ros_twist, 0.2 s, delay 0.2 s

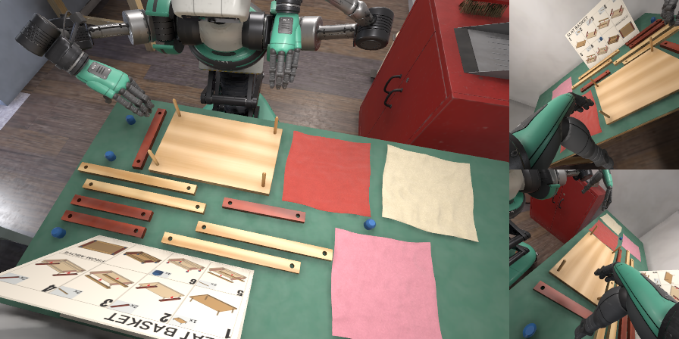R 549 -185 966, -1 -1 -100, 7 100 -1, 96, tips 15 -12 123, 21 105 124, 4 106 125, -13 106 122, -28 104 102. L 412 199 998, 0 0 -100, -100 0 0, 96, tips 15 12 123, 21 -106 124, 4 -106 125, -13 -107 122, -28 -104 102. Base. Camera 1012 198 1511, -48 -4 -88, -10 99 1

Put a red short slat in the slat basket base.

right_twist: {linear: {x: 0.000, y: 0.003, z: -0.046}, angular: {x: 0.00, y: 0.00, z: 0.00}}
right_gripper: {position: 0.090}
right_thumb: {thumb_x: 0.000, thumb_y: -0.088, thumb_z: -0.014}
right_index: {index_x: 0.000, index_y: 0.023, index_z: -0.008}
right_middle: {middle_x: 0.000, middle_y: 0.002, middle_z: -0.004}
right_ring: {ring_x: 0.000, ring_y: -0.010, ring_z: 0.000}
right_little: {little_x: 0.000, little_y: 0.006, little_z: 0.000}
left_twist: {linear: {x: 0.000, y: 0.000, z: 0.000}, angular: {x: 0.00, y: 0.00, z: 0.00}}
left_gripper: {position: 0.096}
left_thumb: {thumb_x: 0.000, thumb_y: 0.000, thumb_z: 0.000}
left_index: {index_x: 0.000, index_y: 0.000, index_z: 0.000}
left_middle: {middle_x: 0.000, middle_y: 0.000, middle_z: 0.000}
left_ring: {ring_x: 0.000, ring_y: 0.000, ring_z: 0.000}
left_little: {little_x: 0.000, little_y: 0.000, little_z: 0.000}
cmd_vel: {linear: {x: 0.000, y: 0.000}, angular: {z: 0.00}}
